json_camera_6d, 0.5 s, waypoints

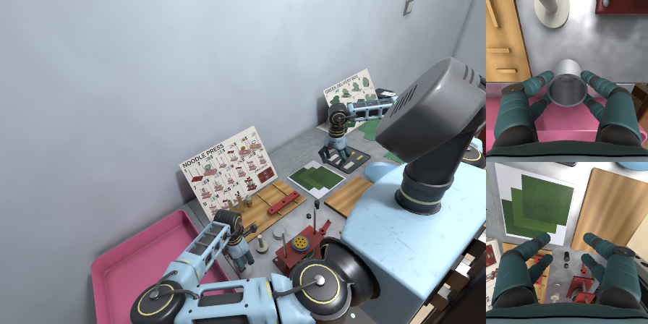R 389 -5 978, 17 78 61, 73 32 -61, 46, tips 18 -31 131, 19 31 131, -19 31 131, -19 -31 131. L -7 349 814, 17 78 61, 56 43 -71, 37, tips 20 26 130, 19 -27 131, -19 -28 131, -19 29 131. Base. Camera 832, -17 -78 -61
{"right": {"position": [0.389, -0.005, 0.978], "rotation": [0.666, -0.545, 0.510, 0.726, 0.315, -0.611], "gripper": 0.046, "thumb": [0.018, -0.031, 0.131], "index": [0.019, 0.031, 0.131], "middle": [-0.019, 0.031, 0.131], "ring": [-0.019, -0.031, 0.131]}, "left": {"position": [-0.007, 0.349, 0.814], "rotation": [0.812, -0.460, 0.360, 0.558, 0.430, -0.709], "gripper": 0.037, "thumb": [0.020, 0.026, 0.130], "index": [0.019, -0.027, 0.131], "middle": [-0.019, -0.028, 0.131], "ring": [-0.019, 0.029, 0.131]}, "base": [0.000, 0.000, 0.000]}

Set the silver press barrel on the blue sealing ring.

{"right": {"position": [0.389, -0.005, 0.978], "rotation": [0.666, -0.545, 0.509, 0.726, 0.316, -0.611], "gripper": 0.047, "thumb": [0.018, -0.032, 0.130], "index": [0.019, 0.032, 0.131], "middle": [-0.019, 0.031, 0.131], "ring": [-0.019, -0.031, 0.131]}, "left": {"position": [0.041, 0.202, 0.714], "rotation": [0.810, -0.462, 0.361, 0.560, 0.431, -0.708], "gripper": 0.022, "thumb": [0.019, 0.001, 0.121], "index": [0.019, 0.011, 0.113], "middle": [-0.019, 0.010, 0.113], "ring": [-0.019, -0.010, 0.113]}, "base": [0.000, 0.000, 0.000]}
